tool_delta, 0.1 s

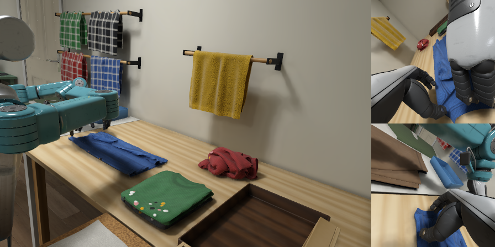R -482 411 1129, 0 100 0, -5 0 100, 53, tips 16 13 124, 21 81 125, 4 81 125. L -399 410 1219, 6 100 -2, -94 7 32, 55, tips 15 -11 124, 21 -82 126, 4 -82 126. Base. Camera 462, 2 28 96, 100 -8 0

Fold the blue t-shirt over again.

R501501511500500500499t500500500i500501500m500501500 L500501511500500500501t500501500i500501500m500500500 B500500500
